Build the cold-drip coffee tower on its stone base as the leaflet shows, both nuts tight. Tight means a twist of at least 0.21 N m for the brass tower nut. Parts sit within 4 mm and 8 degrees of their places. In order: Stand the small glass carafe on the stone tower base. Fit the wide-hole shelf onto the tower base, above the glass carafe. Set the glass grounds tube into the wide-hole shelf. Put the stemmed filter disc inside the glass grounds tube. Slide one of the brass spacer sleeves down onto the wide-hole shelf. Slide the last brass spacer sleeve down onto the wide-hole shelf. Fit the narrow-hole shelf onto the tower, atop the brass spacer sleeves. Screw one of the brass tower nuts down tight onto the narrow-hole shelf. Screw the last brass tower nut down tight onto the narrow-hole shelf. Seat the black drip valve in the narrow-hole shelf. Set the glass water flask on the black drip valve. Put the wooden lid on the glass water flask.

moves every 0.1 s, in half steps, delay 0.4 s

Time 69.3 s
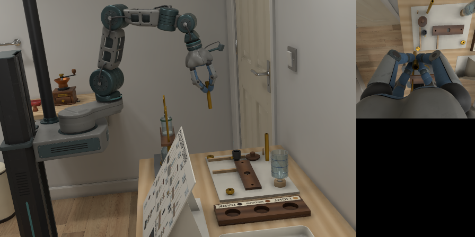C516 R516589660522597499432515428009t500485656i514500657m500513657r486500657e435517680

R398458507500512506500
R402462505500526506500
R418472506500528506500
R442484504500522506500
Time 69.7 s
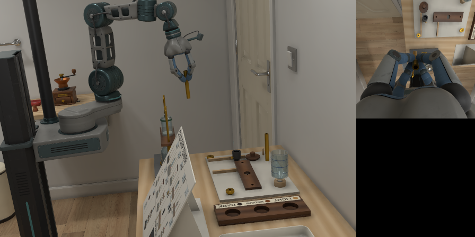C516 R495577662520598499433512426009t500485656i514500657m500513657r486500657e417514686

R470500501500506504500
R490510500500492502500
R498510498
hold
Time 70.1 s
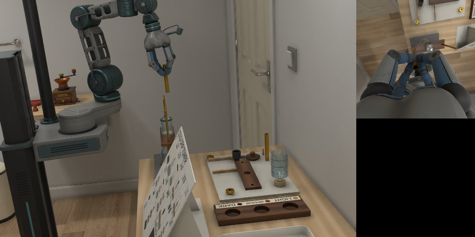C516 R476571663517598496423511437009t500485656i514500657m500513657r486500657e402516695

hold
hold
hold
hold
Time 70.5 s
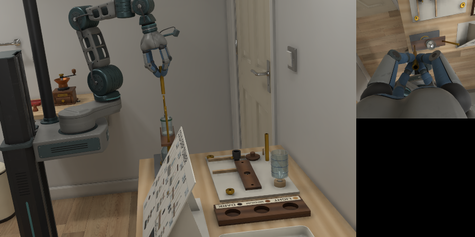C516 R474573663516599496424510436009t500485656i514500657m500513657r486500657e399516697

hold
R500502500
hold
R500502502
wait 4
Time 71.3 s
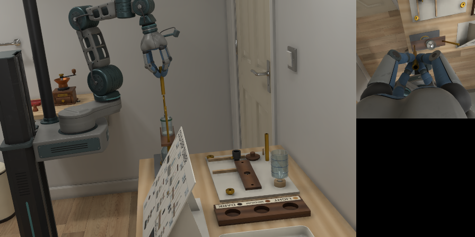C516 R474573663516599496424510436009t500485656i514500657m500513657r486500657e400516697

R500504500
R500508500
R500510500
R500510498
hold
R500502500
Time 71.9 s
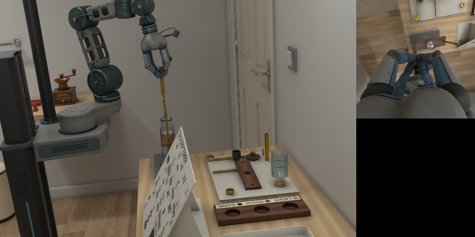C516 R474573664516599496424510436009t500485656i514500657m500513657r486500657e399516697

hold
hold
hold
R500512500
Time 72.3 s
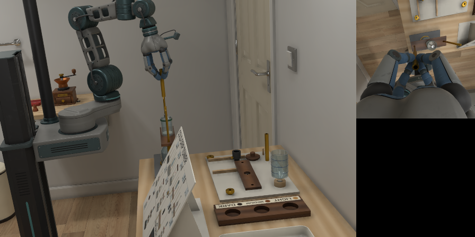C516 R474575663516599496424510436009t500485656i514500657m500513657r486500657e399516696

R500528500
R500542500
R500548500
R500552500
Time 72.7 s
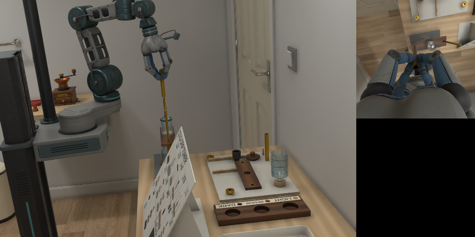C516 R474576663516599496424510436009t500485656i514500657m500513657r486500657e399516697

R500556500
R500558500
R500558500
R498558500
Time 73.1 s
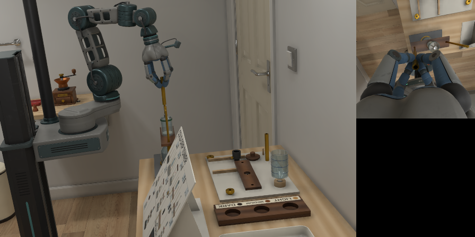C516 R474585663516599496424510436009t500485656i514500657m500513657r486500657e399516696

R498556500500500500500
R500548500
R500538500
R500528500
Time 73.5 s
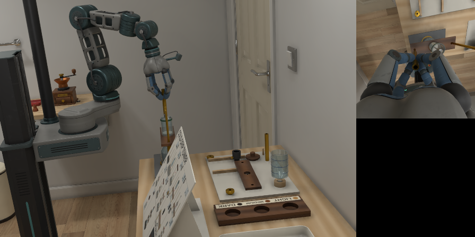C516 R474597663516599496424510436009t500485656i514500657m500513657r486500657e400516696

R500518500
R500508500
hold
hold
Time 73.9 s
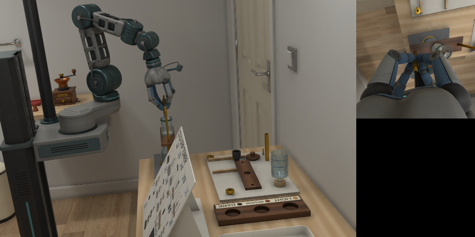C516 R474607664515599496424509436009t500485656i514500657m500513657r486500657e403515694

hold
hold
Rt500502499i494500497m500494497r506500497
R500498500t500501500i499500500m500499500r501500500
Rt500498500i502500500m500502500r498500500
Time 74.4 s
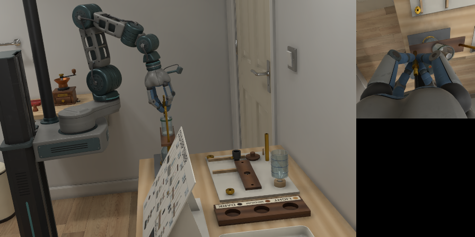C516 R474608664516599496424510436009t500485656i514500657m500513657r486500657e404515694

R500496500t500496500i504500500m500504500r496500500
R500486500t500489500i511500499m500513499r489500499
R500476498i511500500r490500500
R502468498t500494501i508500500m500509500
R502462500
R500458500
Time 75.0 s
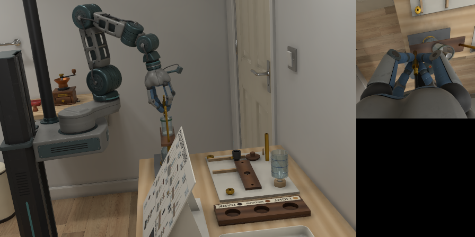C516 R474608664515599496424510436014t500483657i516500657m500515658r484500657e404515694

R500460500e494498510
R500474498
hold
hold
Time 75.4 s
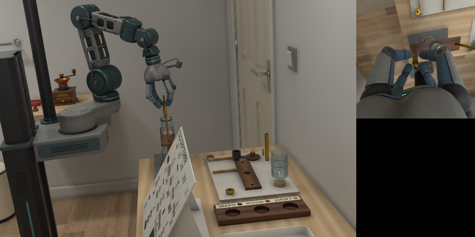C516 R474602664516599496424510436034t500474657i526500657m500526657r474500657e402515695

hold
hold
hold
R500500500
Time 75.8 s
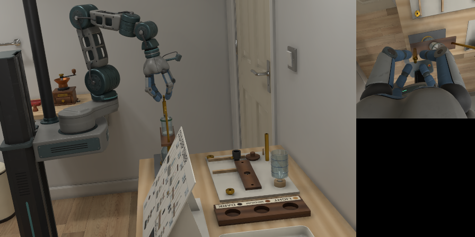C516 R474596664516599496424510436034t500474658i526500657m500527657r474500657e401515696

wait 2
R504478500t500502499i498500499m500497499r502500499
R510458500t500505498i493500497m500493497r507500497
R526454501500500494500t500501499i498500499m500498499r502500499
R542462497502498490500t500503499i495500498m500495498r505500498
R566480490503498482500t500505498i493500497m500493497r507500497
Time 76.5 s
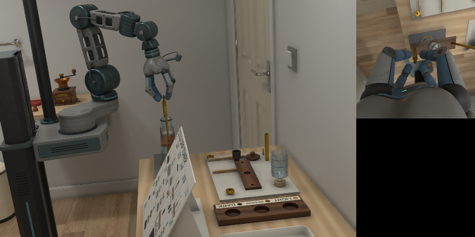C516 R474596663515599496424510436034t500474658i526500657m500527657r474500657e401515696

R587498482501500476500t500506498i492500497m500491497r509500497
R597518479501500472500
R601530477501500472500t500496502i505500503m500505503r494500503
R603540473499500476500t500494503i508500504m500509504r491500504
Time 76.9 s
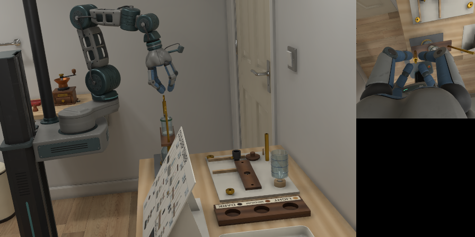C516 R479588664519598497425512436027t500477656i523500656m500523656r478500656e402515695

R603544471499500482500i508500504r491500504
R603548473
R603548473498500496500m500502501
R601550473498500502500
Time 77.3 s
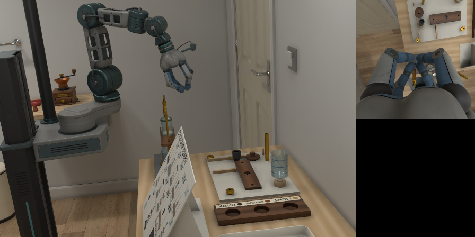C516 R499590660535594497428526436015t500481655i516500653m500515653r485500653e412514690

R601550473500500506500
R601552473500500512500
R603554475500500516500e619560457
R603554477502500516500e619572457
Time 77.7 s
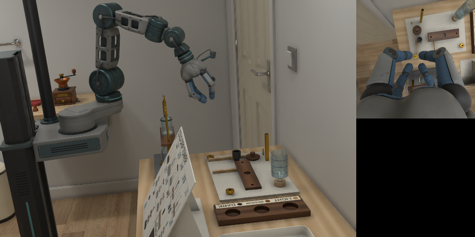C516 R520599654542591497430530435028t500476657i524500657m500524657r476500657e430516680

R603554479502500514500
R601554477502500510500
R599556479502498508500
R585552482
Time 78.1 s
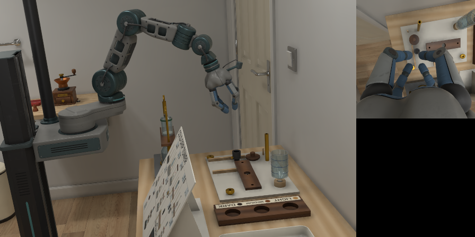C516 R541610648533594497427523435029t500476657i524500657m500524657r476500657e454525670

R568546486
R542538493
R520530497
R506516498
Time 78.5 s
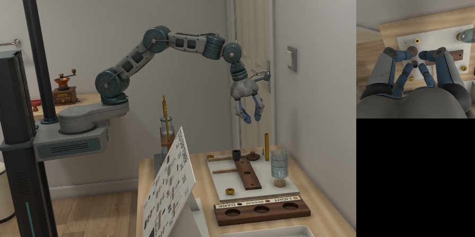C516 R562621644524597498426517435029t500476657i524500657m500524657r476500657e477543661

hold
R500500500
hold
hold
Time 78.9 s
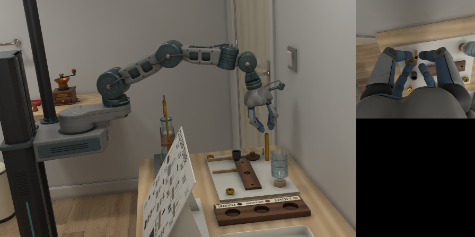C516 R571629642523597498426517435029t500476657i524500657m500524657r476500657e486555656

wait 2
R500516500
R498532498498502500500
R498546498
R500550500
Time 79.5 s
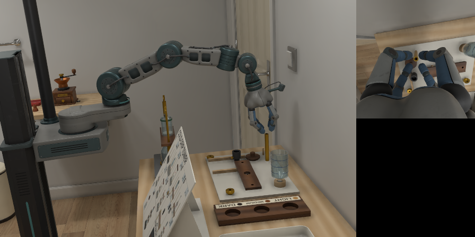C516 R571630642524597498426517435029t500476657i524500657m500524657r476500657e486555656

R500546500
R500536500
R500518500
hold
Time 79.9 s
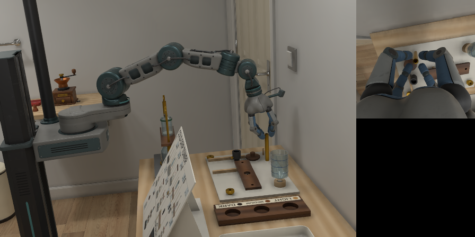C516 R571637642524597497425517435029t500476657i524500657m500524657r476500657e486557657

hold
hold
hold
hold
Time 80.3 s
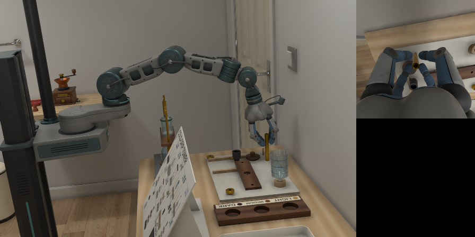C516 R571643642524597497425517435029t500476657i524500657m500524657r476500657e488560657

hold
Rt500505500i496500500m500495500r504500500
hold
Rt500505500i496500500m500495500r504500500
Rt500505500i496500500m500495500r504500500
Rt500505500i496500500m500495500r504500500
Rt500505500i496500500m500495500r504500500
Rt500505500i495500500m500495500r504500500
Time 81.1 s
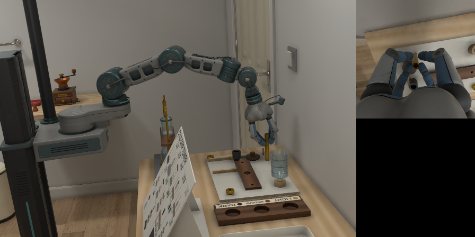C516 R571643642524597497425517436021t500480657i521500657m500520657r479500657e488560657

Rt500500499i495500500m500500499r504500500
Rt500499499i500500501m500500499r505500500
Rt500503499i498500499m500496498r501500499
Rt500507498i493500496m500491497r505500497
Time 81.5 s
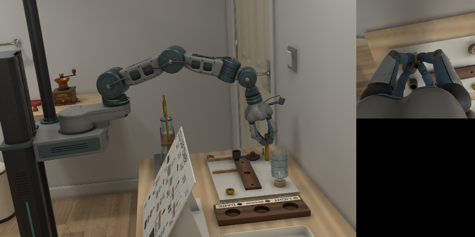C516 R571643642524597497425517436012t500485658i517500657m500516658r483500657e488560657

Rt500510496i488500493m500487494r510500494
R500496500t500507497i491500495m500489495r508500495
R500488500r508500496
R500478500t500507497m500489495
